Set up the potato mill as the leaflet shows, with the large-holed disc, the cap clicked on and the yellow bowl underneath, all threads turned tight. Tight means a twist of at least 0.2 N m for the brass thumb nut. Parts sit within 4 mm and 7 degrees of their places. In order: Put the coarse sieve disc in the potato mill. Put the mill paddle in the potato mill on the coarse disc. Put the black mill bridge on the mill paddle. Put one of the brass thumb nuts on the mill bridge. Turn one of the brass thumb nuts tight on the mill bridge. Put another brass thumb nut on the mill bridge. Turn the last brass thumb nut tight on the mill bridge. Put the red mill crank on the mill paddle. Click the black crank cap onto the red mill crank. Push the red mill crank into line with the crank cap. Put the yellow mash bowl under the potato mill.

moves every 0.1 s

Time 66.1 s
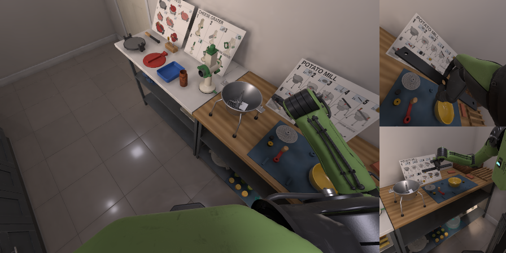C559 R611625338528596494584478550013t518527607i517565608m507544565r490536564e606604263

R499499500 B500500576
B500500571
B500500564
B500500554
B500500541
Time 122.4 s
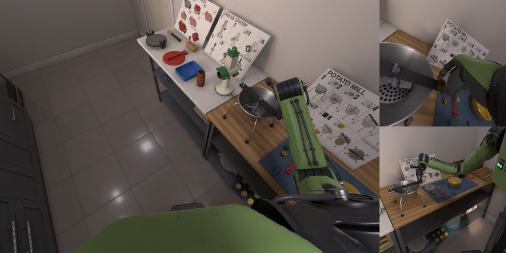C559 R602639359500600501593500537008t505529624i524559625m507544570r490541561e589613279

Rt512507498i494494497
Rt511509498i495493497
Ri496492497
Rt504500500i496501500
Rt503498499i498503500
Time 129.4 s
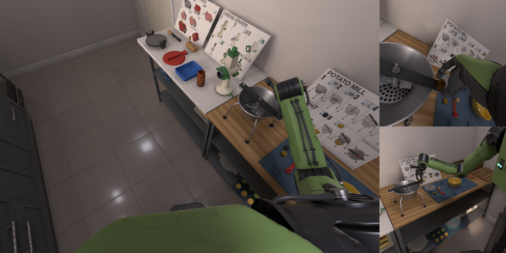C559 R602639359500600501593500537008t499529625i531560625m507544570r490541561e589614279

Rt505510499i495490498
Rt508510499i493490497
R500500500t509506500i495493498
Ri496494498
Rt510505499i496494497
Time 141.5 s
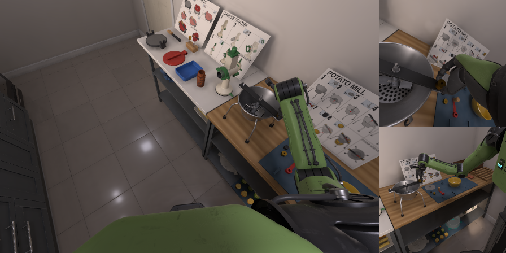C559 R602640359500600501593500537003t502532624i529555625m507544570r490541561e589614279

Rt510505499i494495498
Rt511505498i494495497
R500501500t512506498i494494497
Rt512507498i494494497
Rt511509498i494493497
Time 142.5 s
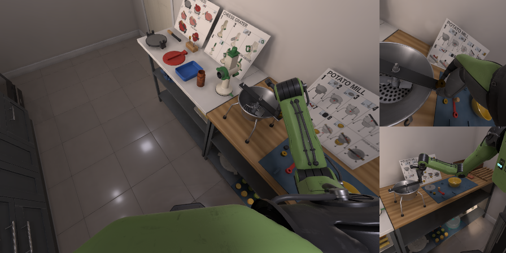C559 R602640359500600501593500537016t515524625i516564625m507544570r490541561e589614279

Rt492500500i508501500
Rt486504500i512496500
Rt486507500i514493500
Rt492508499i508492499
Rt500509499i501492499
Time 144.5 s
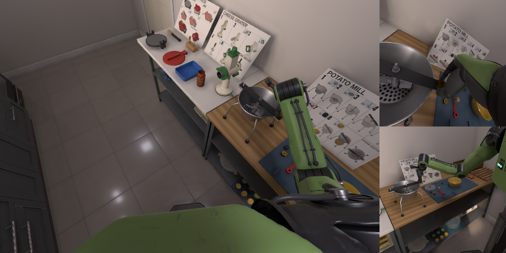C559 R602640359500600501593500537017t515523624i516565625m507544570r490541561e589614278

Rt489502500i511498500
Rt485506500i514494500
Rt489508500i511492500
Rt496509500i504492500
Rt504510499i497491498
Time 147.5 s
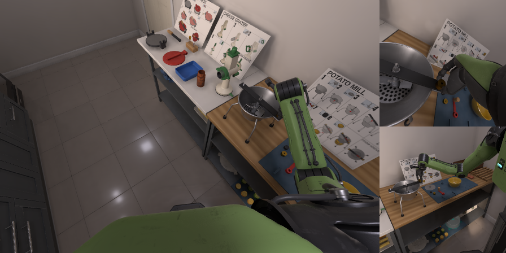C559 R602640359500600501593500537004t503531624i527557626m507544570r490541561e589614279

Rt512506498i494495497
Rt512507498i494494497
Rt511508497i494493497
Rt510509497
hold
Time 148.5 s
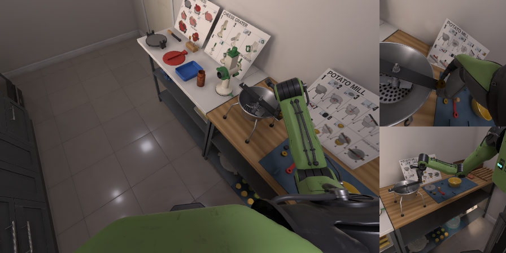C559 R602640359500600501593500537018t513522624i518566625m507544570r490541561e589614278

Rt485507500i514493500
Rt490508500i509492500
Rt498509500i502492499
Rt506510499i496491498
Rt509510499i494490497
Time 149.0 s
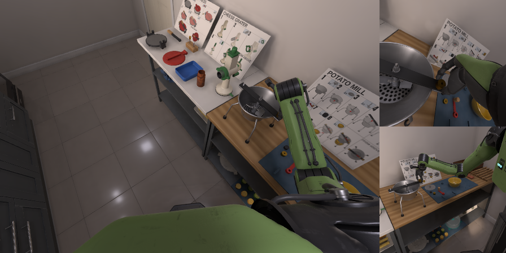C559 R602640359500600501593500537004t499531624i530557625m507544570r490541561e589614279

Rt509506500i495493498
Ri496494498
Rt509505500i495495498
Rt510505499i494495498
Rt511505498i493495497
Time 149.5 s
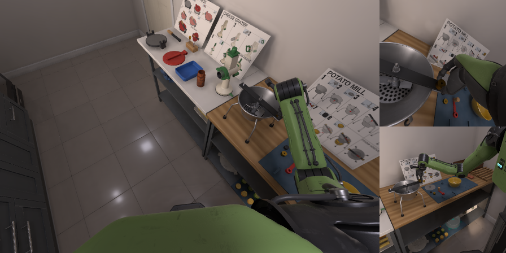C559 R602640359500600501593500537004t502531625i527557625m507544570r490541561e589614279

Rt512506498i494494497
Rt512507498i494493497
Rt512509498
Ri497492498
Rt507499500i498503500
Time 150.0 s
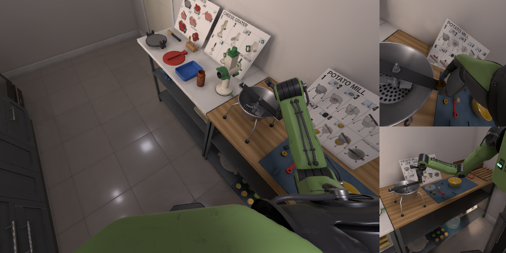C559 R602640359500600501593500537011t510527624i517561625m507544570r490541561e589614278

Rt505496500i498505500
Rt504496500i499505500
Rt497498500i504503500
Rt490501500i510499500
Rt486505500i514495500
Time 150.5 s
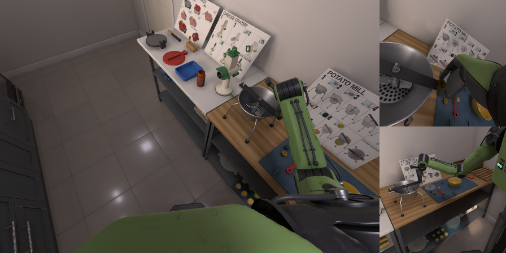C559 R602640359500600500593500537017t510523624i520566626m507544570r490541561e589614278

Rt487507500i512493500
Rt494508500i505492499
Rt503510499i498491498
Rt508511499i494490497
Rt509507500i494492498
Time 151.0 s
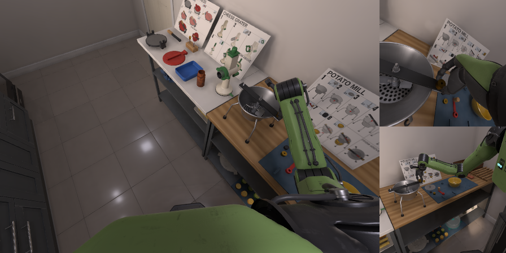C559 R602640359500600500593500537002t501533624i529555624m507544570r490541561e589614279

Ri495494498
Rt509505499i495494498
Rt510505499i495495498
Rt511505498i494495497
Rt513505499i494495497
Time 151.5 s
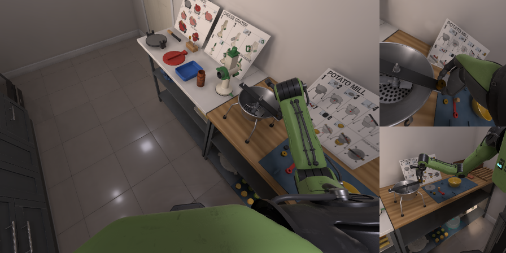C559 R602640359500600501593500537006t502530623i524558625m507544570r490541561e589614278

Rt514506498i494495497
Rt514507498i495494497
Rt514508498i496493497
Rt510498501i496501500
Rt508496501i498504500
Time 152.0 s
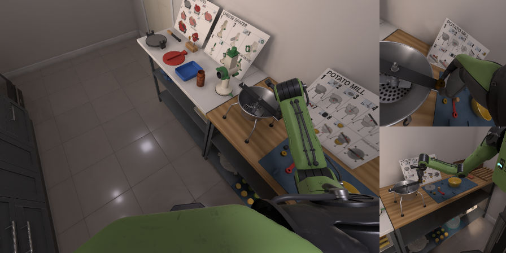C559 R602640359500600500593500537012t510526624i516562625m507544570r490541561e588614279

R498499502t506494501i499506500
Rt500497500i502504500
Rt493499500i508501500
R501500499t487504500i513496500
Rt486507500i514493500
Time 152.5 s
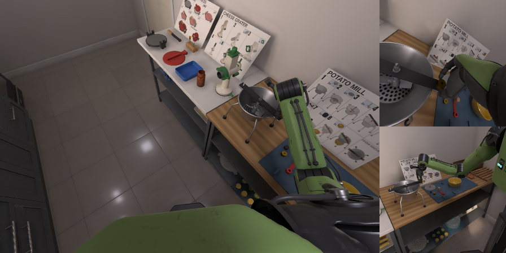C559 R602640359500600501593500537015t505524624i526564625m507544570r490541561e588614279

Rt491508500i508492500
Rt499509500i500492499
Rt506510499i495490498
Rt509510499i494490497
Rt509506499i495494498
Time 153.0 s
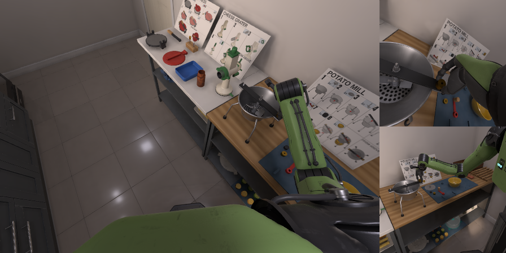C559 R602640359500600501593500537003t501532624i529555625m507544570r490541561e589614278

Rt509506500
Rt509505499i494495497
Rt510506499
Rt512506498i494495497
Rt513506498i494494497
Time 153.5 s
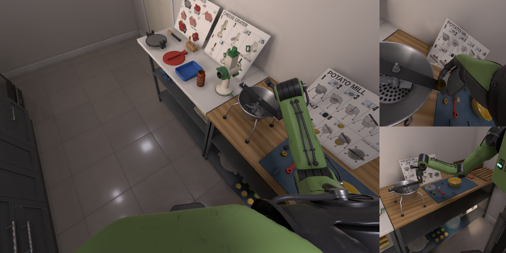C559 R602640359500600501593500537007t504530624i523559625m507544570r490541561e589614278

Rt513507498i494494497
Rt513508498i495493497
Ri497492498
Rt509506499i499494498
Rt507499500i499500500
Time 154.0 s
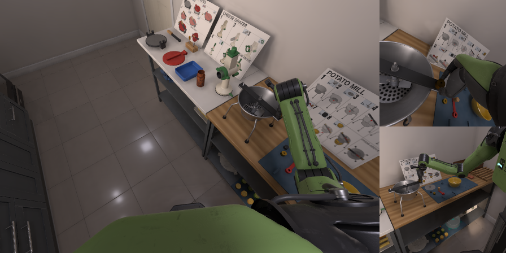C559 R602640359500600500593500537010t509528623i516561625m507544570r490541561e588614279

R498499502t506494501i499506500
hold
Rt503497500
hold
hold
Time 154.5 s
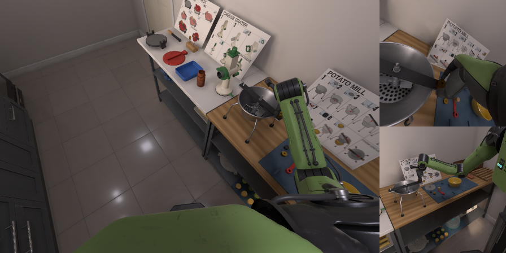C559 R602640359500600501593500537019t515522624i515567625m507544570r490541561e589614279

hold
R500500500t500501500i500501500m500500502r500500501
Rt500502500i500502500m499499504r500499504
Rr500499504
Rt500499500i500504500m500500502r500500503
Rm500500501
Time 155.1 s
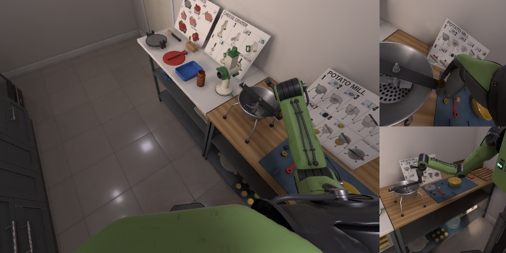C559 R602640359500600501593500537018t515524624i515569625m506543573r490540565e589614278

R500501500
hold
hold
hold
R499501500
hold
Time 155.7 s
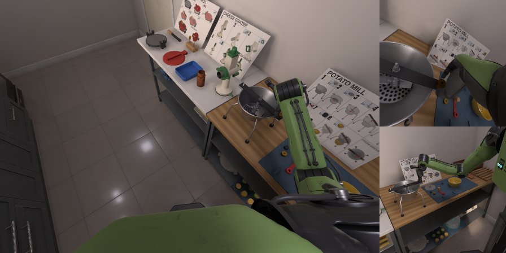C559 R602640359500600501593500537021t515522624i515572625m506543574r490540566e589614278

R500501500
hold
hold
R500501500
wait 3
R499501500
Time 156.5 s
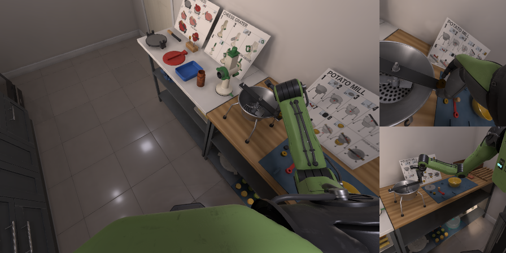C559 R602641359500600501593500537021t515522624i515572625m506543574r490540566e589614278

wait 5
R500500500500500500500
hold
hold
R500499500
R499498500
hold
R499498501
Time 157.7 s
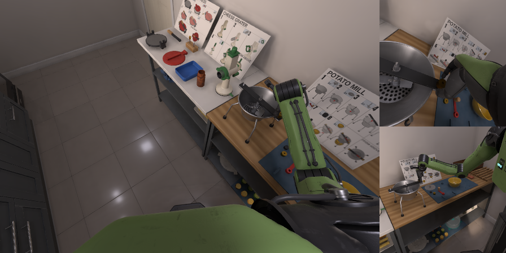C559 R602641359499600501593500537021t515522624i515572625m506543574r490540566e588614278

R500498501
R500498500
hold
hold
hold
R500499500t500504500i500496500
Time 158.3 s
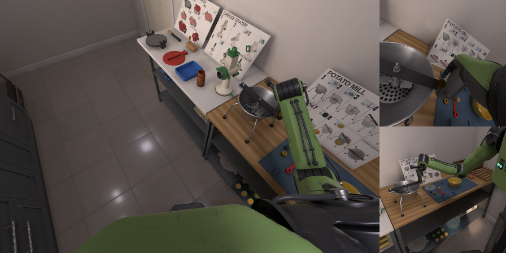C559 R602640359499600501593500537021t515522624i515572625m506543574r490540566e588614279

hold
hold
Rt500503500i500496500
Rt500498500
Ri500496500
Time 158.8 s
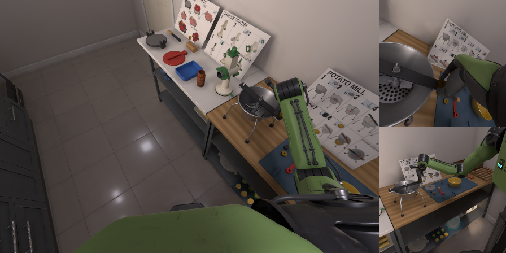C559 R602640359500600501593500537015t515524624i516566625m506543574r490540566e589614279

Ri500496500
Ri500496500
Ri500496500
Ri500496500
Rt500503500i500498499
Rt501507499i501494498m500500498r500500498
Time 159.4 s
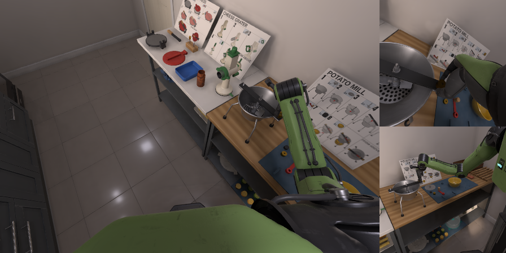C559 R602640359500600501593500537014t515523624i516562626m506543574r490540566e588614279

Rt501512498i501490496m500500497r500500497
Rt501512497i502489496m500500497
Rt501512497i502488496m500500497r500500497
Rm500500497r500500497
Rm500500497
Rm500500497r500500497
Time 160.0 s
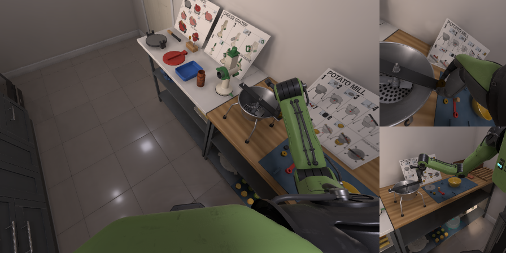C559 R602640359499600501593500537011t515526624i516561625m506543569r490540561e588614279

hold
Rm500500497r500501497
hold
Rm500500497r500501498
hold
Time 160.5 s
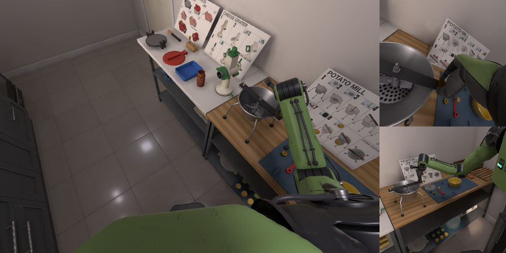C559 R602640359500600501593500537011t515526624i516561625m506544564r490542557e588614279

hold
Rt500506499i500494499
Rt500501500i500499500m500500501r500500501
Rt500498500i500501500
Rt500497500i500502500
Rt500496500i500503500
Ri500503500
Rt501500500i500505500m500500502r500499502
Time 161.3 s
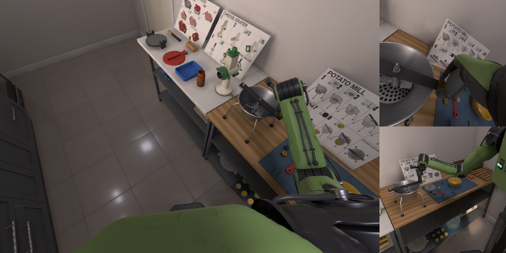C559 R602640359500600501593500537018t515522624i516565625m506543565r490542557e588614279

Rt500501500i500505500m500500505r500499505
Rm500500506r500499506
Rm500500506r500499506
R500500500499499500500i499501500m500500505
R500500500498497499500m500500502r500500502
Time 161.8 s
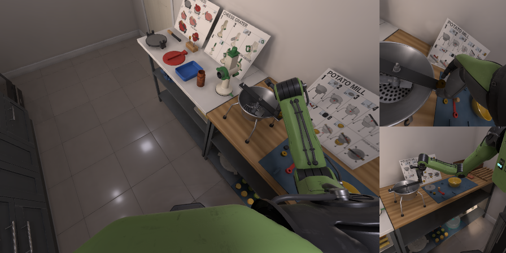C559 R602640359500600500593500537019t515523624i516570625m507543572r490540565e588614279

R499500500497494498500m500500502
R499500500496491498500r500500501
R499500501495489497500
R499499502494487496500
R499499502493485496500
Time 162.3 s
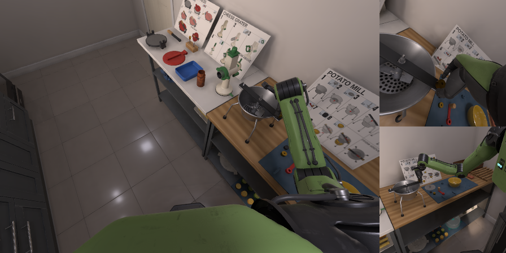C559 R602640359506599491584500555019t515523624i515571625m507543574r490540566e588614279

R498500501493484495500
R498501501493483495500
R498500501494483494500
R498500501495483494500
R498500500495483494500
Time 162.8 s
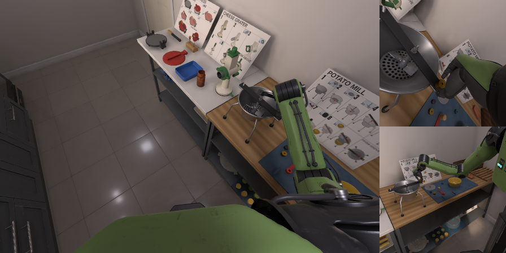C559 R602640359520597484564500577019t515523624i515571625m507543574r490540566e588614278

R498500500495483493500
R497500500495483493500
R497500500496483493500
R497500500496483493500
R498501499497484492500
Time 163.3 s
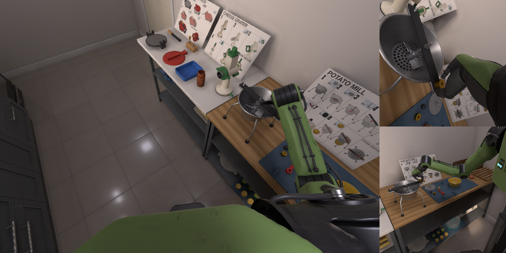C559 R601640359537592485537500593019t515523624i515571625m507543574r490540566e589615275

R497501499497484492500
R497501499498483492500
R497501499498483491500
R498500499499484491500
R498501499499484491500
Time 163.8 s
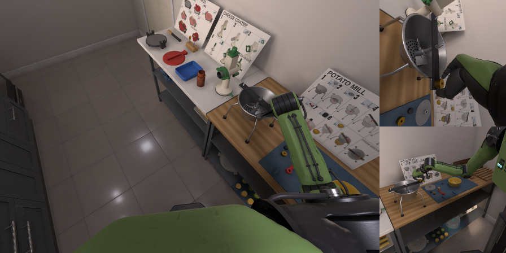C559 R601640359554584496508500600019t515523624i515571625m507543574r490540566e591616269

R497501499499484491500
R497501498500484491500
R498501498501484490500
R498502497501483490500
R498502498502484491500
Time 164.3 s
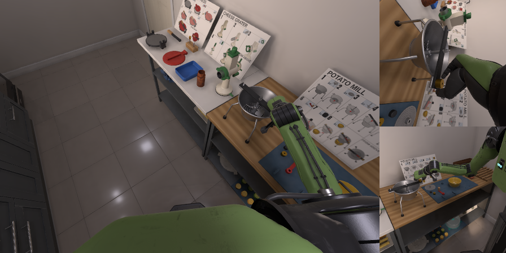C559 R600640359566573514479500598019t515523624i515571625m507543574r490540566e595615261

R498501498503484491500
R498501497503484491500
R499502497503483491500
R500502497504483492500
R500502497504483493500
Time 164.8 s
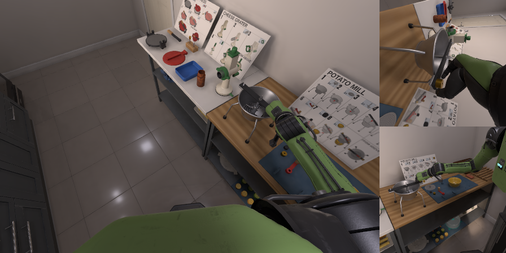C559 R600640359569562536453500588019t515523624i515571625m507543574r490540566e603609251

R500502497504483494500
R501502497504483495500
R501501497503482496500
R501500497503482497500
R502501497502482498500
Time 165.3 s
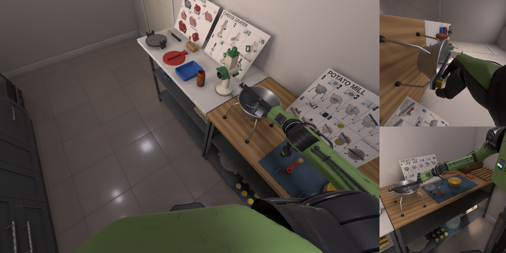C559 R600640358557553563426500567019t515523624i515571625m507543574r490540566e613597246

R502501497502482498500
R501501498502483499500
R501500498502485499500
R501500498502488499500
R501500499502491499500
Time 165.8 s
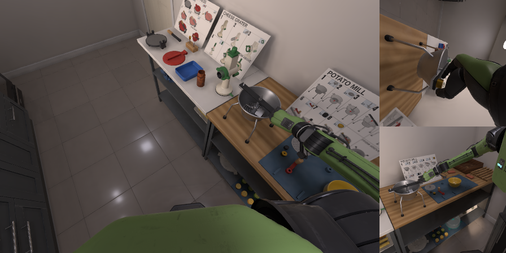C559 R600640358540549578411500546019t515523624i515571625m507543574r490540566e620585246

R501500499501494499500
hold
hold
hold
Rt500504500i500495500
hold
